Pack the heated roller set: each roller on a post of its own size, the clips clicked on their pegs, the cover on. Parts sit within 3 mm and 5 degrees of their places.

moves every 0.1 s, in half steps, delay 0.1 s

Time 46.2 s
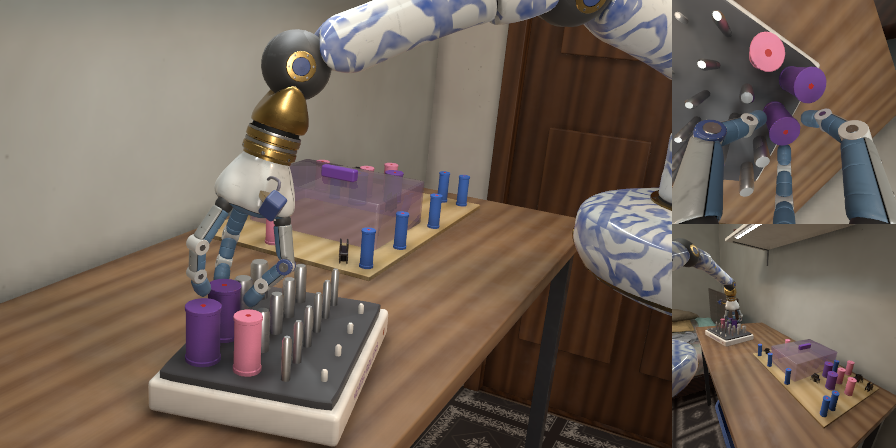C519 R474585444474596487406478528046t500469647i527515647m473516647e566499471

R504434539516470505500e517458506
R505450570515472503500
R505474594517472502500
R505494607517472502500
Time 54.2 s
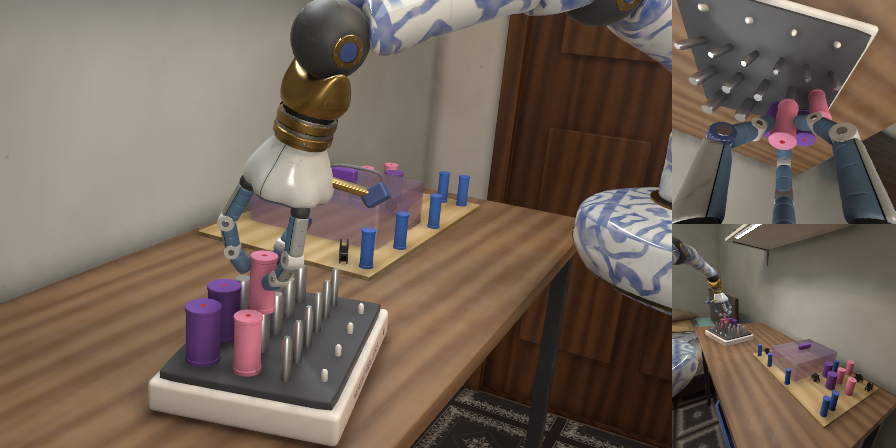C519 R484579437478596514447500415024t500480646i518510647m483510646e571499461

R500544500
R500546500
R500536500
R498524501
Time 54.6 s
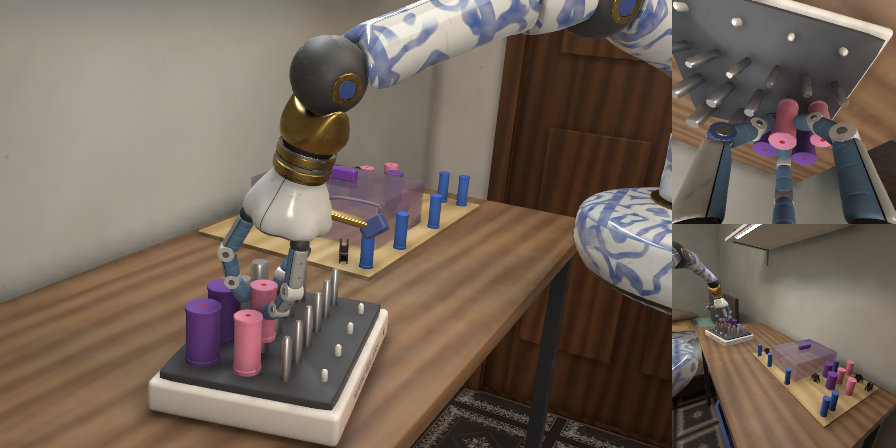C519 R485586437478597514447500415024t500480646i518510647m483510646e570503460

R500512500
hold
Rt501509497i488491494m508496497
Rt501510496i487490493m510495495
Rt501508497i490492495m508496497
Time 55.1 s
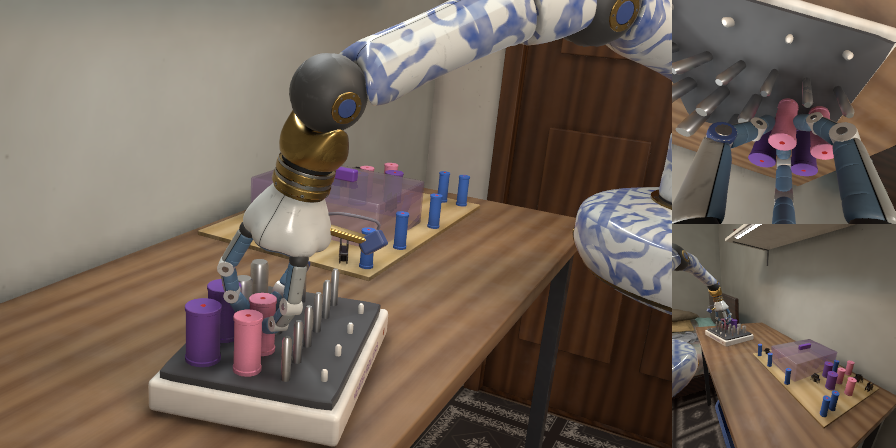C519 R485590436478596513447499415025t500480646i519510647m483510646e569504460

R498502501t500503499i496497499m503499499
Rt500499500i501500500m499500500
R500500500t500498500i501501500m499501500
Rt500498500i501501500m498501500
R500498500t500498500i502501500m498501500
R500494500t500495500i504502500m495503500
R498484501i504502500
R501472502
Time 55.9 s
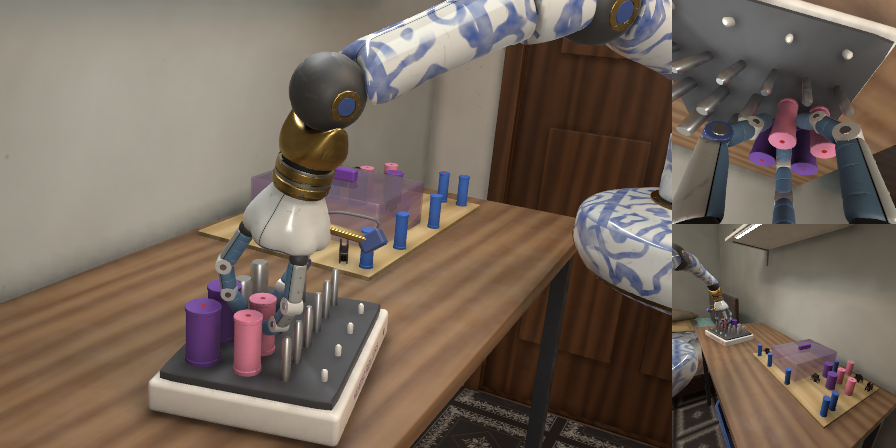C519 R485590436478597514447499415033t500475647i522512647m479512646e570504460

R503456505497508499500
R507442512496514500500
R513438532495518503500
R524446555495518503500
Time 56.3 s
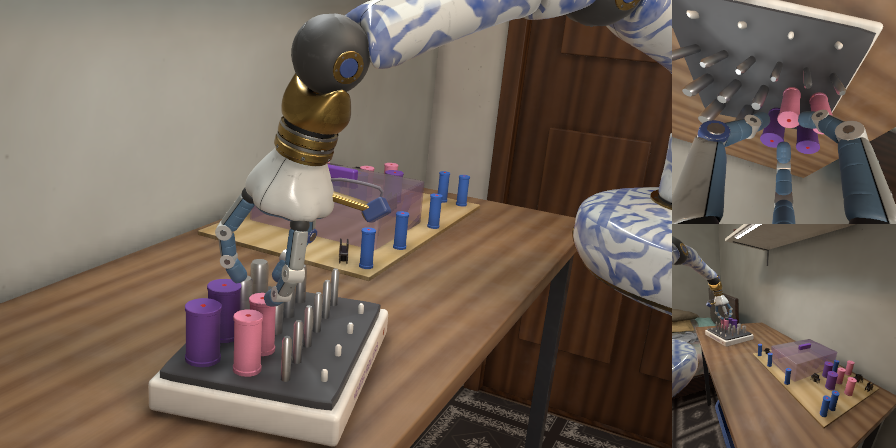C519 R485580438478597513442497419038t500473647i524514647m476513646e571499462

R535462579494518501500
R543478593494518501500e540416535
R547492600494518501500e539426536
R547500600494518501500e533438539
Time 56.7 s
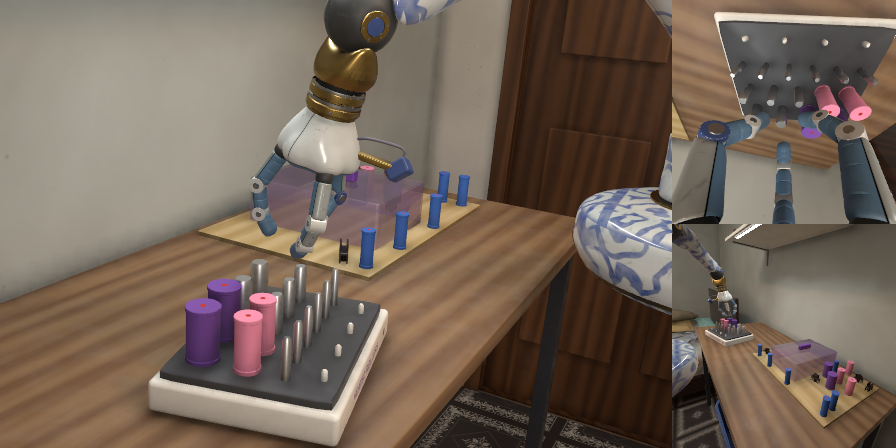C519 R492573452477597511433493426038t500473647i524514647m476513646e578481468

R546506602496518500500
R546508602496518500500
R546508602494518501500
R546508602494518501500
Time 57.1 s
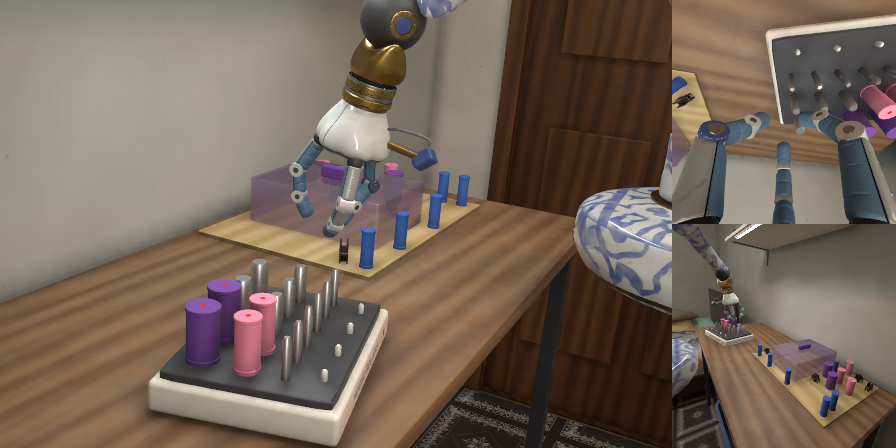C519 R503574475477597510423488437038t500473647i524514647m476513646e585469477

R548508601496518500500
R547508600496518500500
R547508600493518499500
R546508602493518499500
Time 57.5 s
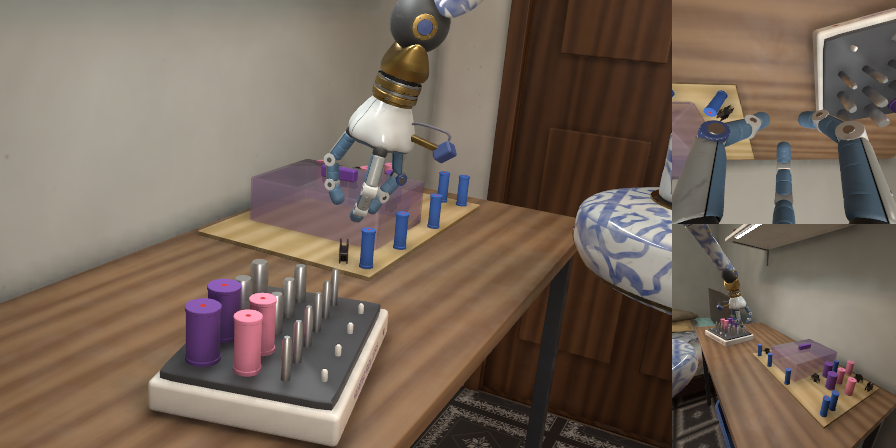C519 R513576496476597509416484448038t500473647i524514647m476513646e589462487

R545508601496518500500
R545508601496518500500
R548510601494518501500
R546508602494518501500
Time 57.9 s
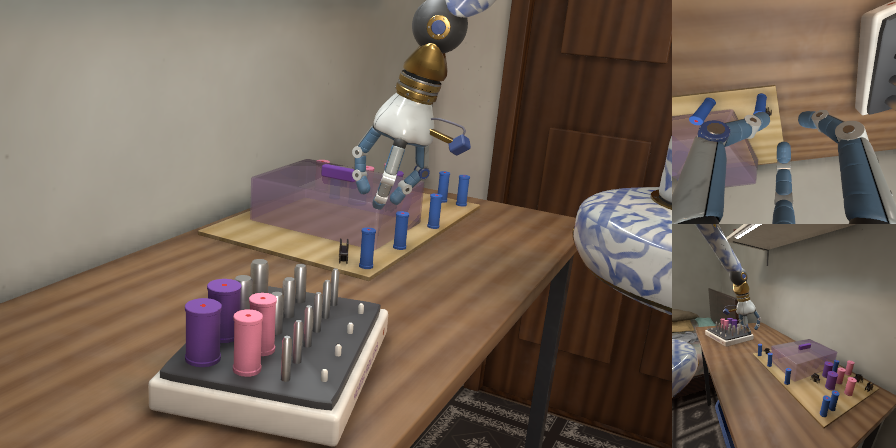C519 R521577514477597508411482459038t500473647i524514647m476513646e592458499

R548508601496518500500
R547508600496518500500
R548510601494518501500e512500553
R546508602494518501500
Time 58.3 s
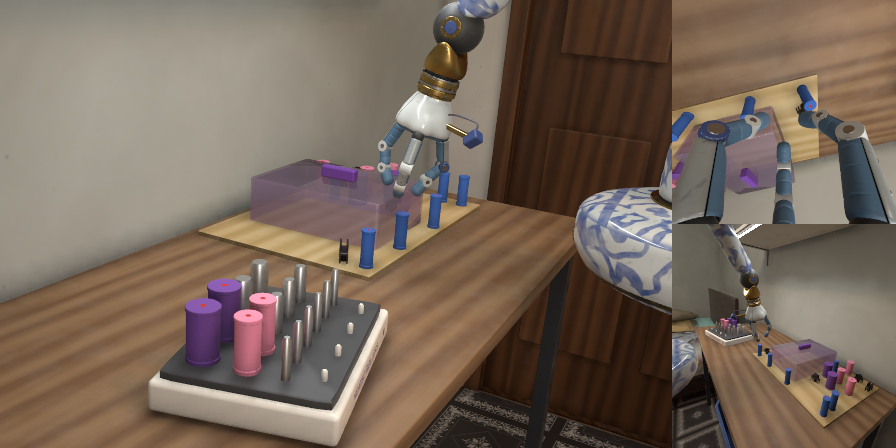C519 R533580538476597506406479473038t500473647i524514647m476513646e595456511

R545508601494518501500
R547508600496518500500
R548508601496518500500
R548508601494516501500
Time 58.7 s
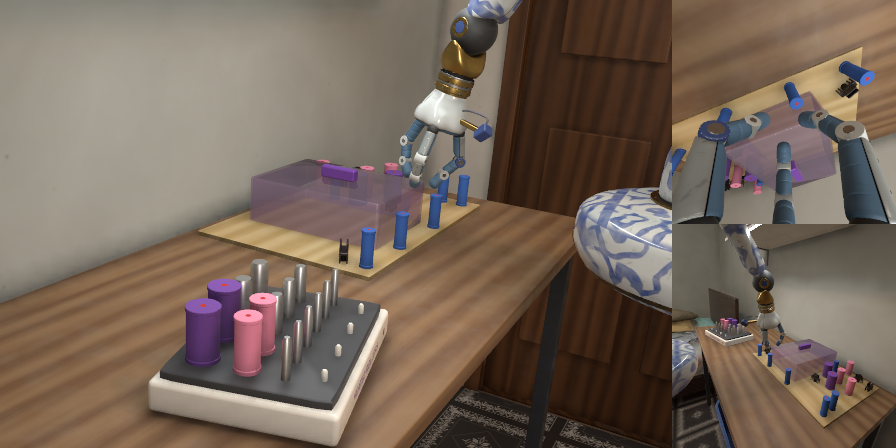C519 R542581559476597505404477486038t500473647i524514647m476513646e598457523

R546508602494518501500
R547508600494518501500
R547506600496518500500
R548508601496518500500
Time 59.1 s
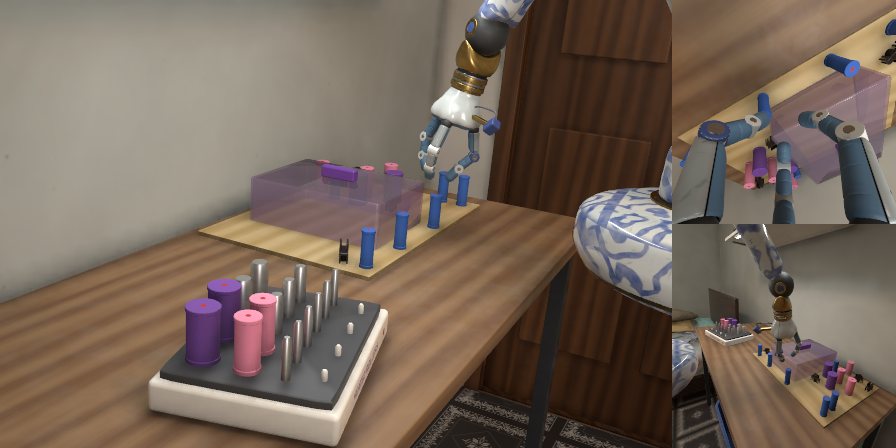C519 R552583580476597503403476500038t500473647i524514647m476513646e601459535

R548508601496518500500
R547510600494518501500
R547512600494518501500
R546516598496518500500
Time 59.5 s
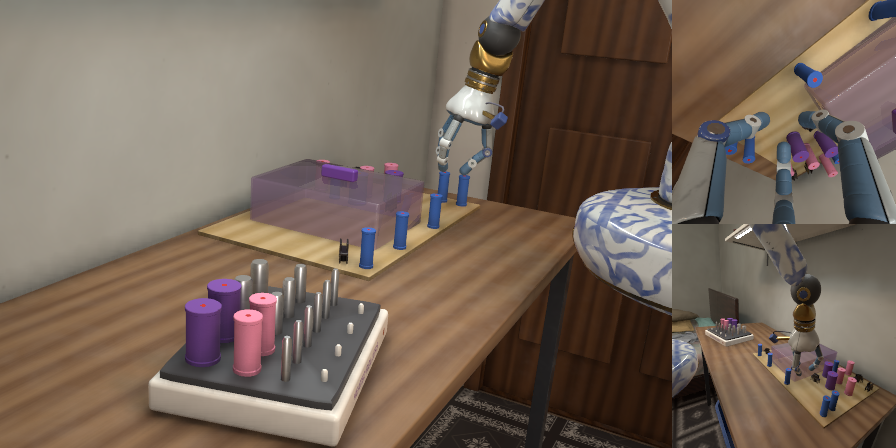C519 R562585601476597502404476513038t500473647i524514647m476513646e604465547

R542518591496518500500e501542550
R538520580496516500500
R527520560496514500500
R518516540498510501500
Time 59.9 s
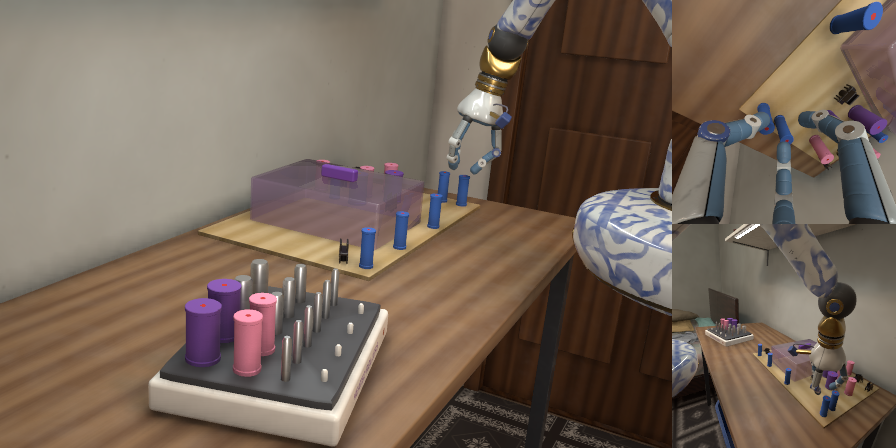C519 R571589619476597500406477526038t500473647i524514647m476513646e604473558

R508508518500506500500
R503502505
hold
hold
hold
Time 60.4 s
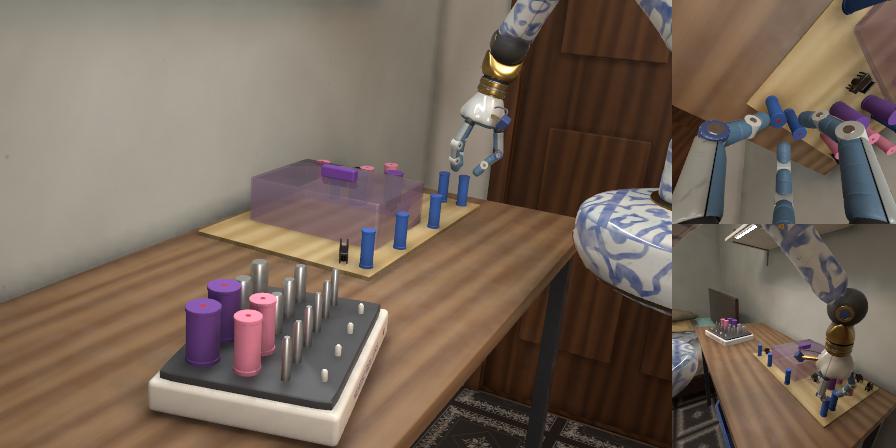C519 R572591622476597501407477530038t500473647i524514647m476513646e605477562

hold
R503518501501500502500t500503500i497499500m502499500
R504538500t500505500i495497500m504498500
R504542500
R502530499t500505500i495497500m504498500
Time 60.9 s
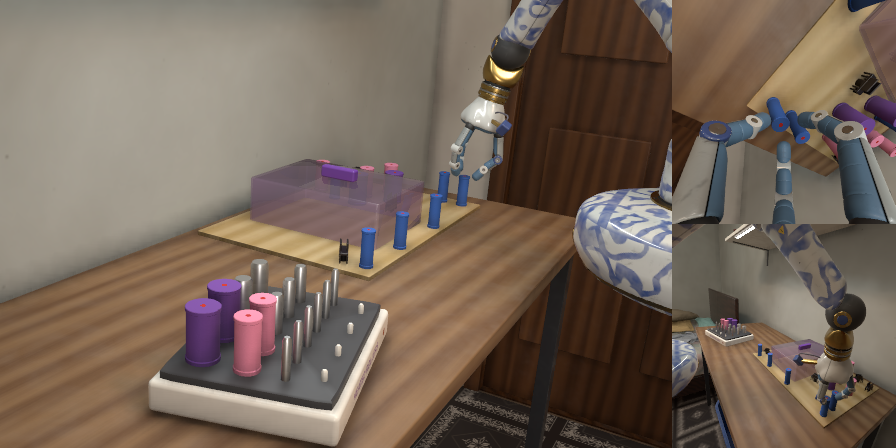C519 R573593622476597501407476530036t500474647i523513647m477513646e605479564

R500516500t500505500i495497500m504498500
Rt500505500i495497500m504498500
Rt500505500i495497500m504498500
Rt500505500i495497500m504498500
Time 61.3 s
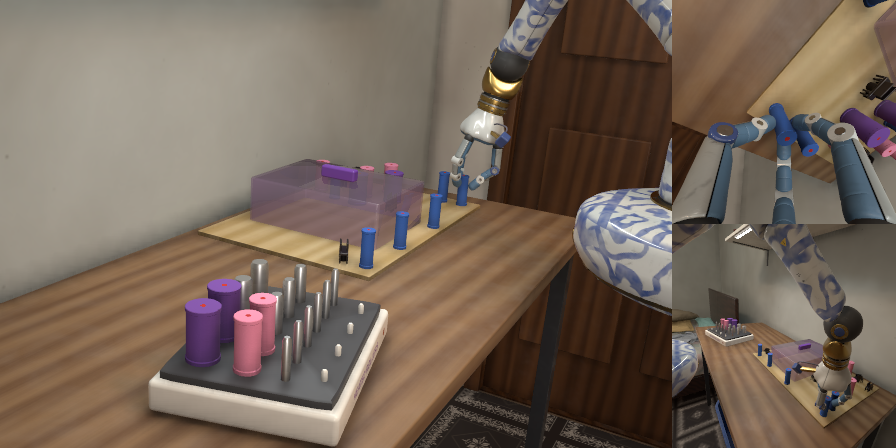C519 R573599622476597501407476530023t500481647i517509647m482510646e605481565

Rt500501500i498499499m501500500
Rt500504498i493496496m506497497
Rt500508496i488493493m511493494
Rt500511494i486492492m514492492
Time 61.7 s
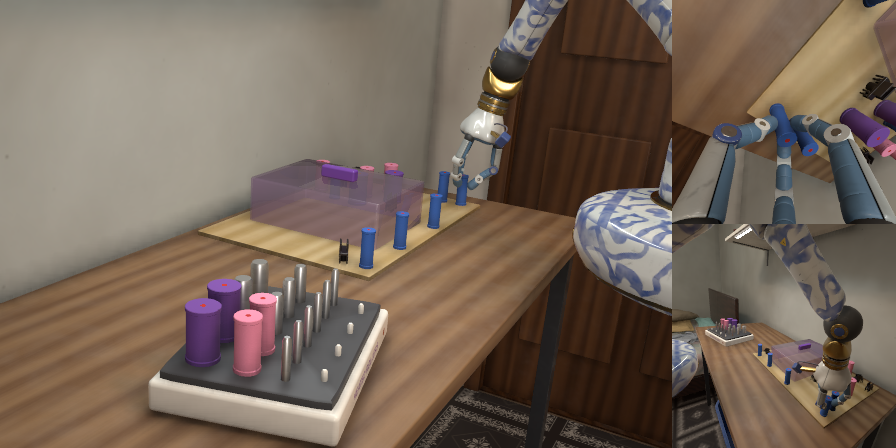C519 R573599622476597501407476530020t500483647i515508648m483510647e605481565

R500498500
R500486496
R497472490
R492450477t500509496i487494493
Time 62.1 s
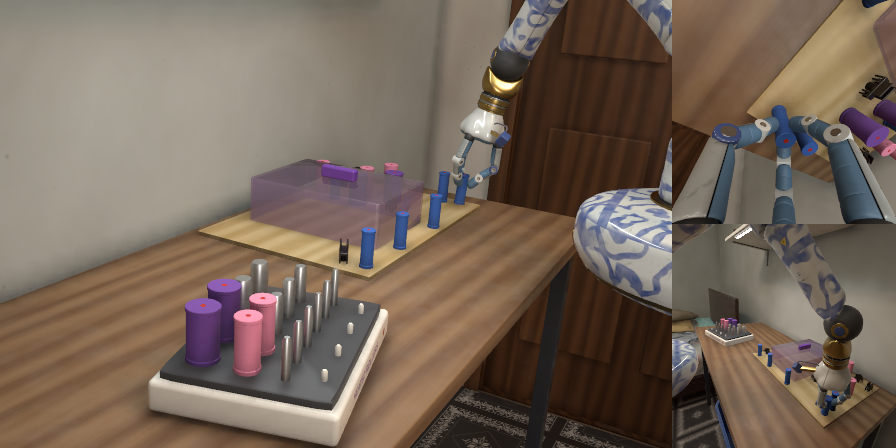C519 R573599622476597501407476530016t500484646i513507646m484509646e605480565

R486432462
R477430439
R468442419
R462458404
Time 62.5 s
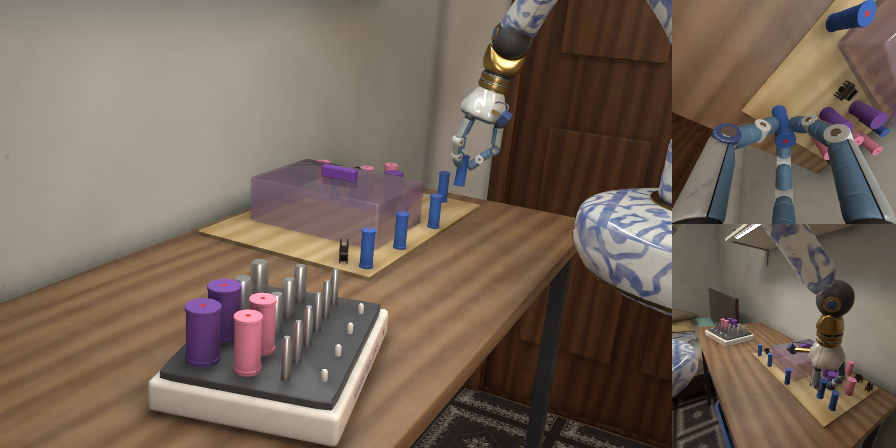C519 R570586615475597502407476529016t500484646i513507646m484509646e606470556

R459470399
R458482397
R457490396
R459494395497500499500
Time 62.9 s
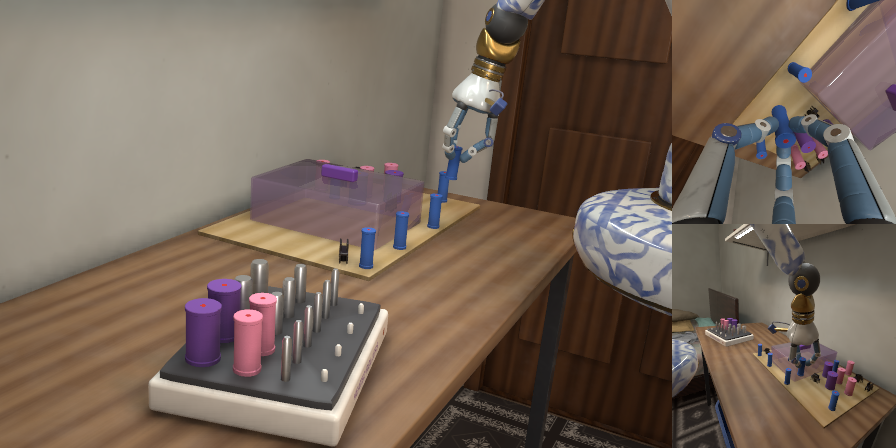C519 R562579594476597502407476529016t500484646i513507646m484509646e605461542

R459492395e489478440
R459494395
R456494394
R459494395
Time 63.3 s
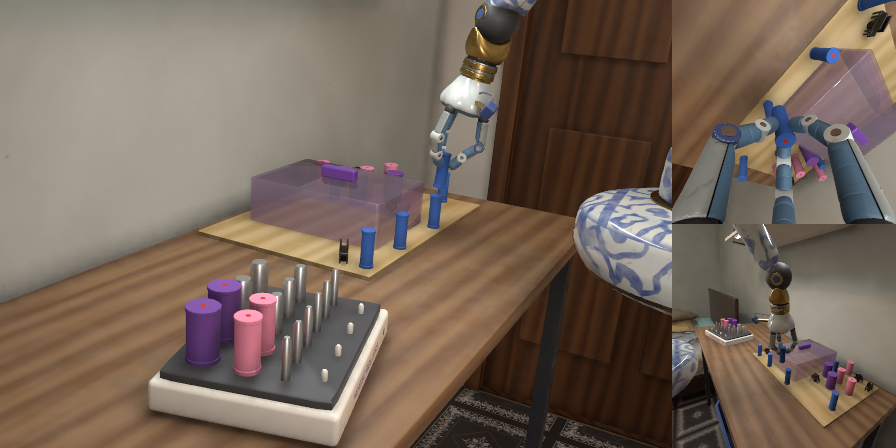C519 R553577572476597501407477530016t500484646i513507646m484509646e604456529

R459492395499500498500
R459492395
R457494396
R457494396
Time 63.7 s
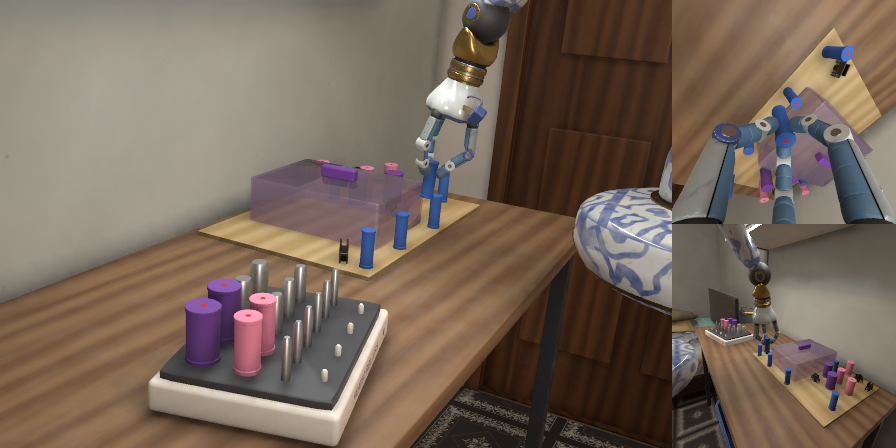C519 R545576553477597502407477530016t500484646i513507646m484509646e603453518

R459494395
R459492395
R459492395
R459492395
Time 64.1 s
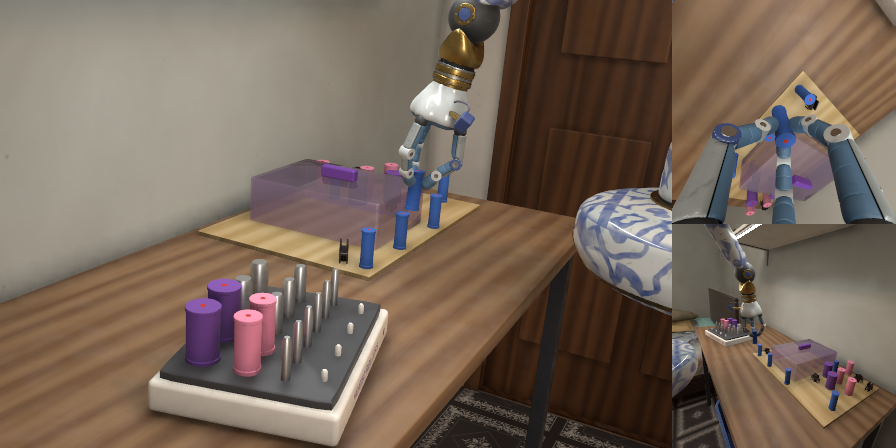C519 R535575529477597502407477530016t500484646i513507646m484509646e601453508

R459494395497500499500
R459494395
R459494395e484514443
R459492395
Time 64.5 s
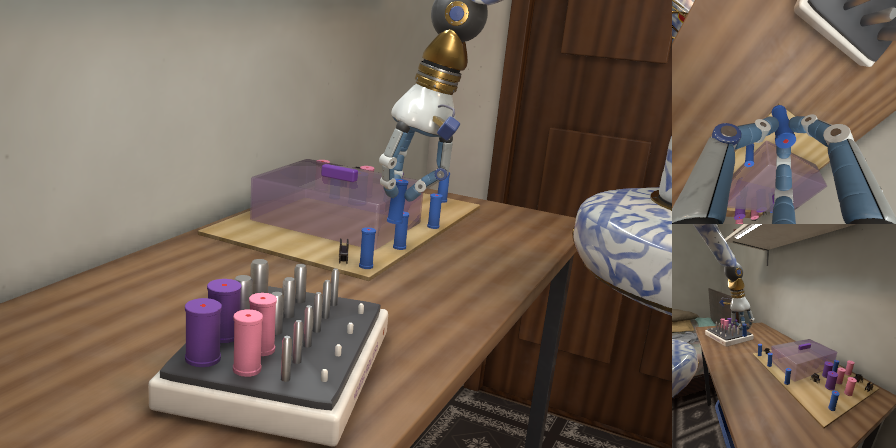C519 R528574510477597501407478530016t500484646i513507646m484509646e598455497

R459492395
R458492397
R459492395
R459492395500498500500
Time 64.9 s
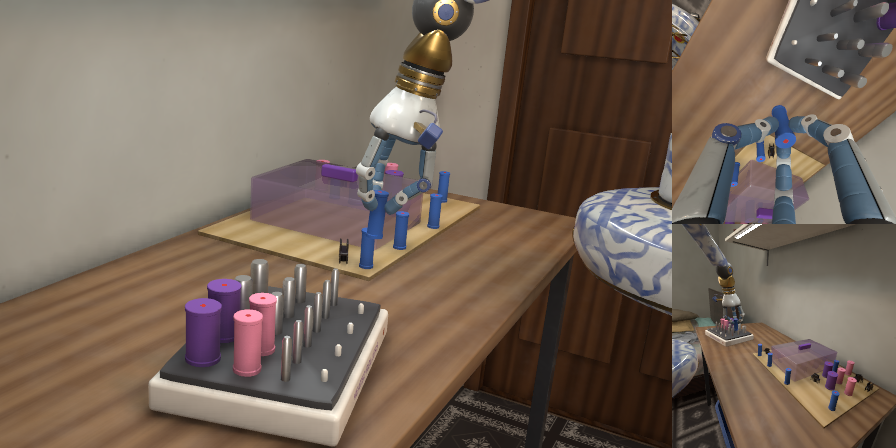C519 R518572485478597501407478530016t500484646i513507646m484509646e595459486

R459492395
R459494395
R459494395
R459494395
